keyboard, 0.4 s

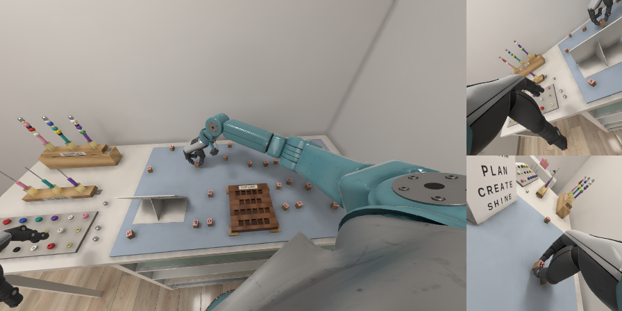R -158 507 463, 0 100 0, -99 0 13, 4, tips 15 33 124, 16 60 125, 6 44 70. L -421 390 73, 0 100 0, 40 0 -92, 96, tips 15 12 123, 21 -106 124, 4 -106 125. Base. Head -35 45. Camera 551, 0 71 71, 100 0 0

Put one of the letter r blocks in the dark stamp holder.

R> d31 r26 s25 q13 x4 middle 0 0 -3
